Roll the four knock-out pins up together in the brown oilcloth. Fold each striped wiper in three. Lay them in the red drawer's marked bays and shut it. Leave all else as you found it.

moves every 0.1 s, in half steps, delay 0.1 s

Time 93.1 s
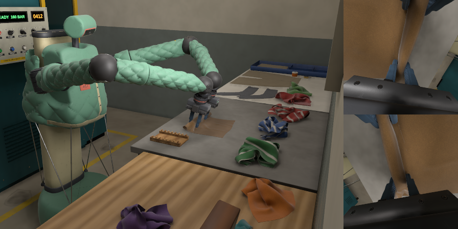C519 R530645638481598510588521456028e431560575 L544645665481598509413479544020e527560781

hold
R498498499
hold
hold
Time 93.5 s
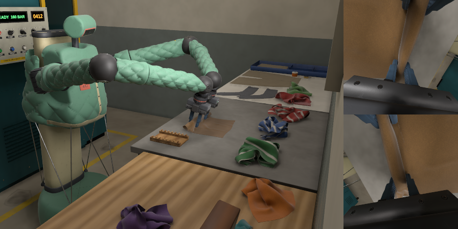C519 R530645638481598510587521456028e431560575 L544645666481598509413479544020e527560781

hold
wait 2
L498496501500500500494
hold
hold
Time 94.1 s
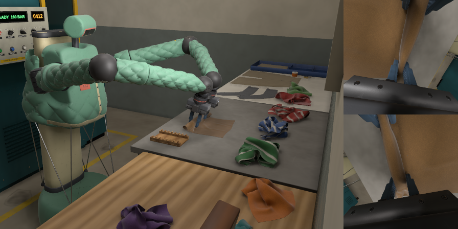C519 R530645638481598510588521457028e431560575 L544645666481598509413479544015e527560781

hold
L498498499
hold
hold
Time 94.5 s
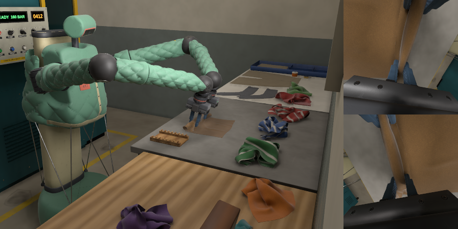C519 R530645638481598510587521456023e431560575 L544645666481598509413479544015e527560781

hold
R498498499
hold
hold
hold
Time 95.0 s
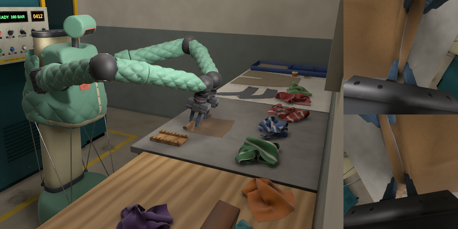C519 R530645637481598510587521456023e431560575 L544645666481598509413479544015e527560781

hold
R496496501503500503500 L498496499504500505500
R496494501505500511500 L498496499505500511500
R498492499507500517500 L499496498507500517500
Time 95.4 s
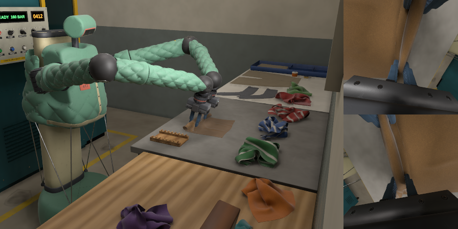C519 R530644638480597510587522457023e431561575 L544644666480597510413477544015e527560780

R500490500510500520500 L501496498510500520500
R498490501511500522500 L501496498513500521500
R498490499511500522500 L499494496513500521500
R498490499511500522500 L499494498511500522500e506522452
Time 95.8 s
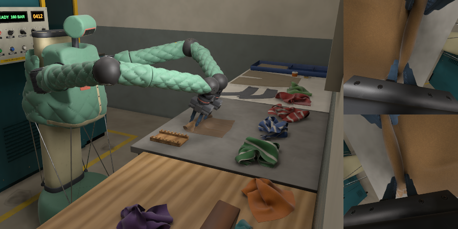C519 R530643638465592517583539459023e435566578 L545644665465592518418461542015e528565774

R498492499511500524500 L499492498511500522500
R498492499511500524500 L499492498511500522500
R498492499511500522500 L500494500511500522500
R498492501511500522500 L500494500511500522500
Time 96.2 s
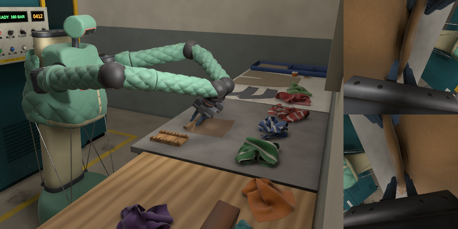C519 R530642637451583525575555463023e440571582 L545644665451584524426445538015e529568767

R498492501511500522500 L499492498513500521500
R498492499511500522500 L499494498513500521500
R498494499511500522500 L499494498510500520500e502528447
R498494499507500517500e530532535 L498494499509500516500
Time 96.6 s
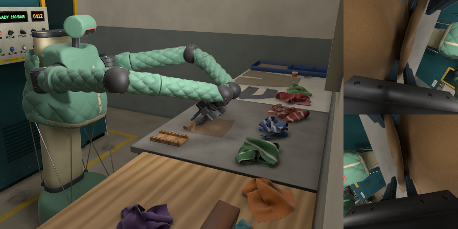C519 R531641637440574530566567467023e443576585 L546643665440574530434433534015e530572762

R498494501506500513500e525522534 L498494499507500510500
R496494501 L498496499504500505500
hold
hold
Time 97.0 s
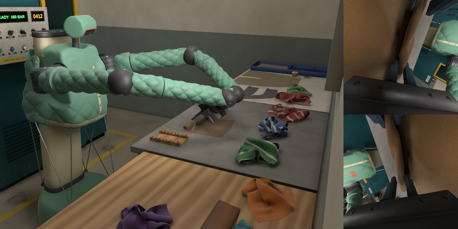C519 R531641637434567534560574470023e446577588 L546643664434567534440426531015e530573758

hold
hold
R498496499500500500503 L496496501500498500504
R496496499500500500506 L494494502500498500511
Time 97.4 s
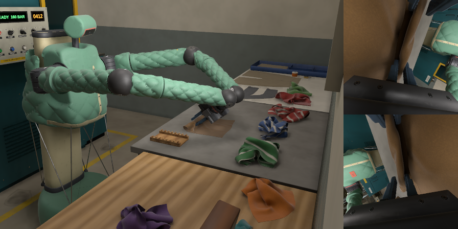C519 R531641637434567533560574470023e446577588 L546643664434567534440426531015e530573758

L494492502
R494494502500500500505 L494490502501500498510
R496494501499500496500 L494490502499500496500
R496496499496500493506 L496492501498500492506
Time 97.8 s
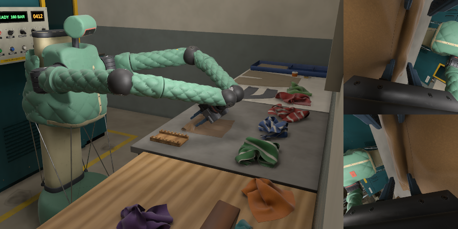C519 R530640637434567533560574470034e445577588 L545642665434567533440426530033e530573759

R498498499493500485500 L498494501494498487500
R499498498490500480506 L498496499490500480507
R501498498489500476500 L499496498489500476500
R501500498489500476506 L499496498489500476506
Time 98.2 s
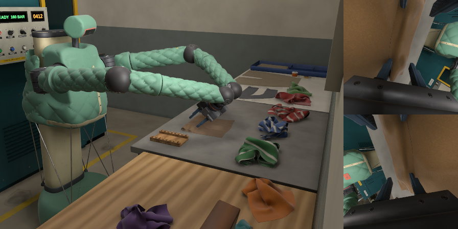C519 R531641637441576529567565466046e442572585 L545641665442576529432435534046e529569764

R501502498488500474500 L499498498489500476500e497488511
R501502498488500474507 L499500498488500474507
R501500498489500476500 L499498498488500474500
R501500498489500476506 L499500498489500476506
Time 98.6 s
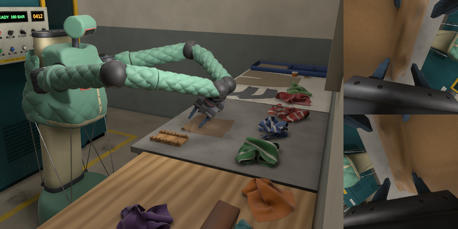C519 R531642637455587522577550461059e438566581 L545642665456587522422450538059e528564770

R500502500488500474500 L502500499487500477500
R499504498488500474506 L502502499487500477507e498492515
R501502496489500476500 L499502498488500474500
R501504498489500476506 L499502496488500474506
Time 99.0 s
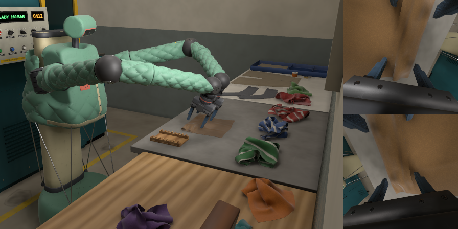C519 R532642637470594515584534458071e435561579 L546643665469594515416465542072e528562775

R501504498489500476500 L501504498489500476500
R501504498489500476507 L501506498489500476506
R501506498489500476500 L501504498489500476500e497496511
R501506498489500476500e494486500 L501504498489500476500
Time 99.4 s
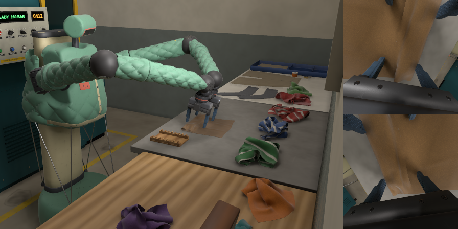C519 R533644636487599506589514456084e430555576 L547644664488599506411487544084e526559782

R501502498492500480500 L501500498490500482500
R499500498494500487500 L499502498494500487500
hold
R499506498499500496503 L499502498499500498503
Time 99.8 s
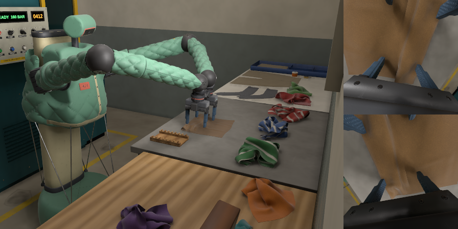C519 R533644636499600500589501455084e428552576 L547645664499600500410499545084e525557784

R498506499499500498503
R498506499499500498503
hold
hold
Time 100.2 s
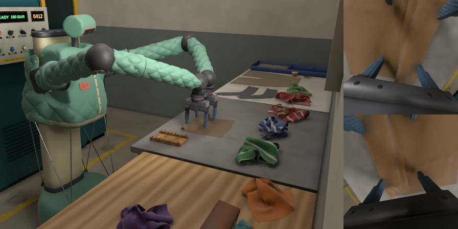C519 R533644636499600500589501455087e428552576 L547645663499600500410499545087e525557784

hold
hold
hold
R498504499 L498500501
R501500498 L501498498
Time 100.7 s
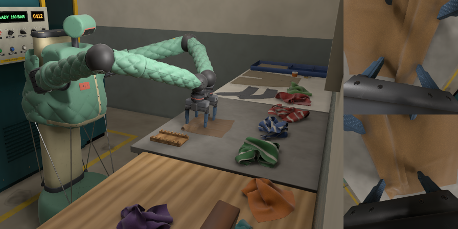C519 R533644636499600500589501455087e428551576 L547645664499600500410499545087e526557784

R503500495 L505498496
R505498494 L505498496
R505498496 L505498496
R505498496 L505498496
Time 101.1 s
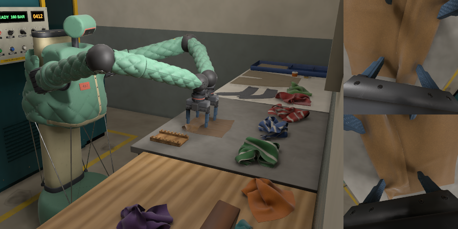C519 R535644635500600500589500455087e428552576 L549645663499600500410499545087e526557784

R505500496 L505498496
R505500496 L505498496
R505500496 L507500496
R507500496 L506500494
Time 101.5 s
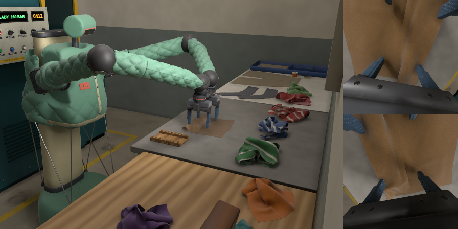C519 R536644634500600500589500455087e429552577 L551645662499600500410499545087e526558783

R506500494 L506500494
R506500494 L507500496
R505500496 L507498496
R505500496 L505498496
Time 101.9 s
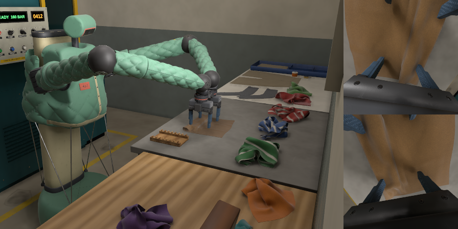C519 R538644633500600500589500455087e430553577 L552645661499600500410499545087e526558782

R503498497 L503498497
R501498498 L501498498
L499496498
hold
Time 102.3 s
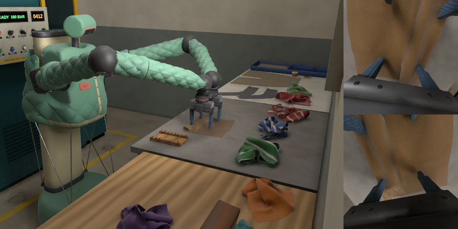C519 R539645633500600500589500455087e430553577 L553645661499600500410499545087e526559781

hold
hold
hold
hold
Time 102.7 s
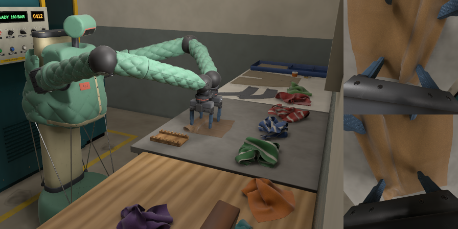C519 R539645633500600500589500455087e430553577 L553645661499600500410500545087e526559781

hold
hold
hold
hold
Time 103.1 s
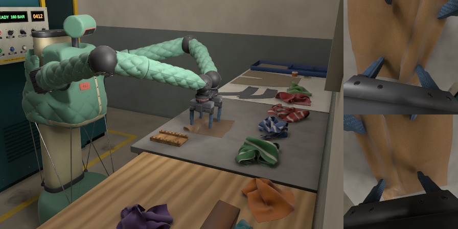C519 R539645633500600500589500455087e430553577 L553645661500600500410500545087e526559781

R498488499 L498488499
R496480499500500500495 L496478501500500500496
R485476507 L485474507499500498500
R471480513500500500491 L471476513499500498490
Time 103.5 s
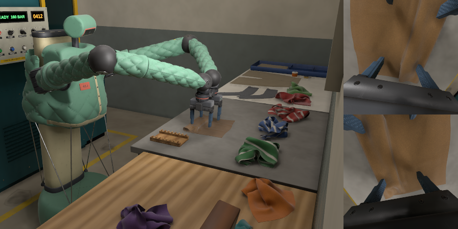C519 R539643633500600500589500455082e430552577 L553643661500600500410500545083e526558781

R460488519 L460486519e497496511
R456498522 L456496522
R469508516 L469504516
R483512507 L484512509
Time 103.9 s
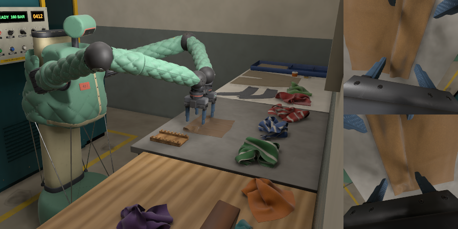C519 R531641637500600500589500455074e426549575 L545641665501600499410501545077e525556787

R494514502 L492516502
R496514499 L496516501
R496514499 L498512499
R496512499 L498510499
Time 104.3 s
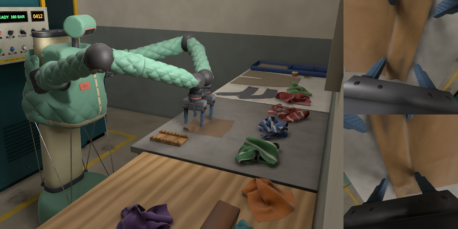C519 R531645637500600500589500455074e427550575 L545645666500600500410500545077e525557787

R498510501 L496508499
R498506501 L496506501
L498502501
hold
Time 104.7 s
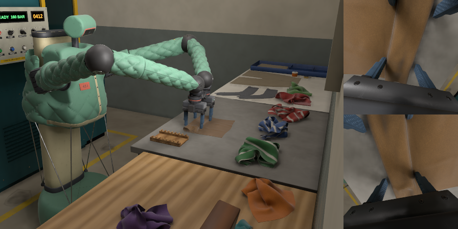C519 R530647638500600500589500455074e427552575 L544647666500600500410500545077e526559787

hold
hold
R499496498502500499496 L499498498499500498495
R501496498502500499491 L501498498499500498491
R501498498 L501496498
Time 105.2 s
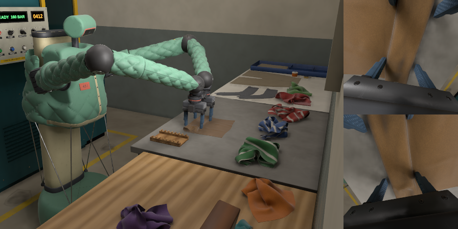C519 R531647637500600500589500455072e427552574 L545647666501600499411501545077e526559787

R501498498499500498496 L501496498500500500492
R501496498 L501496498
R501496498500500500495 L503496497500500500495
R503496497 L503496497
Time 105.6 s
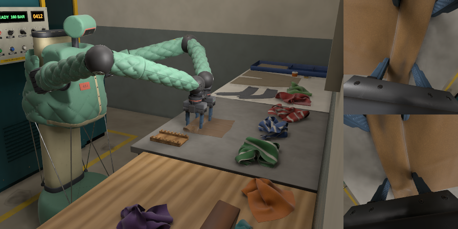C519 R531647637500600500589500455056e427552575 L546647665501600499410501545058e526559787

R503498495500500500496 L501498498500500500496
R503496495 L501498496e504504478
R501498498500500500496 L501496496502500499495
R501496498 L501496498502500499496
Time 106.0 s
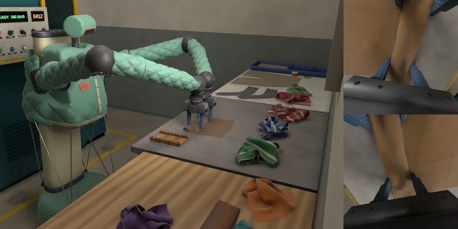C519 R532647636500600500589500455049e428553575 L547647664501600500410501545051e526558785

R501498498500500500494 L501496498500500500493
R501498498 L503496497
R501498498499500498490 L503496497500500500490
R503498497499500498490 L503496497
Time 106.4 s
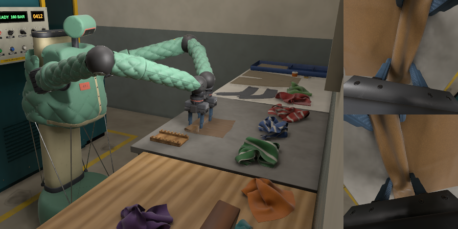C519 R533647636500600500589500455042e428553575 L547647664500600500411500545044e526558785

R503498497 L501496498500500500496
R501496498500500500497 L501496498
R501496498500500500492 L501496498499500498494
R501496498 L501496498
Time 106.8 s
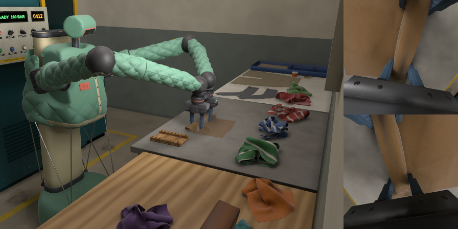C519 R534647635500600500589500455038e428553575 L548647663500600500411500545033e526558784

R501498498500500500497 L501498498500500500496
R501498498 L503498497
R501498498 L503498497
R501496498 L501496498
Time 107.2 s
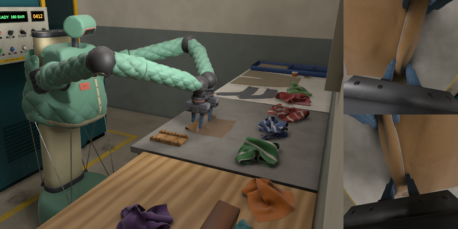C519 R535647635500600500589500455028e429554576 L549647663500600500411500545028e526559784

hold
hold
hold
hold
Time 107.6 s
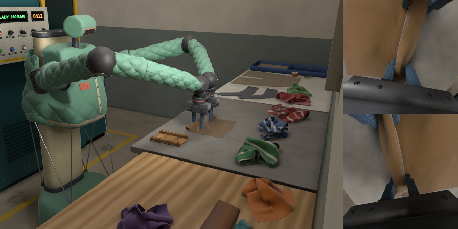C519 R535647635500600500589500455028e429554576 L550647663500600500411500545028e526559783

hold
hold
hold
hold
hold
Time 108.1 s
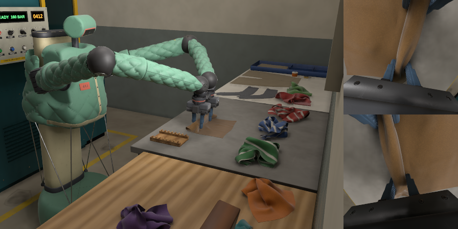C519 R535647635500600500589500455028e429554576 L550647663500600500411500545028e526559784

R496500499 L498498499
L498500499
R498500501
R498498501
L498498501500500500500
